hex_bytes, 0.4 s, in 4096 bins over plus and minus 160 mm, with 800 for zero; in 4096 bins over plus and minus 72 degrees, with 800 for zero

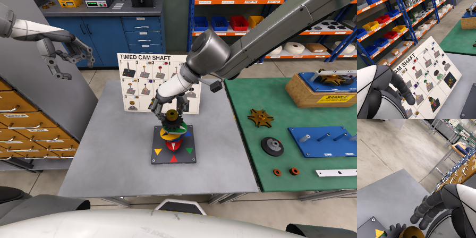R -25 384 310, 0 100 1, -97 0 -24, 51, tips 13 17 134, 26 84 136, 7 84 135, -11 43 71. L -292 249 362, 19 97 -13, -54 0 -84, 34, tips 14 -16 125, 16 -86 126, 7 -47 80, -11 -44 71. Base. Head 6 53. Camera 616, 0 80 60, 100 0 0

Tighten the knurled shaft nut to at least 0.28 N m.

8027FB8008007FE2D281F8008008008008008008008008008008008008017FA801800800800ACE800800800800800800800800800800800800800800800800800
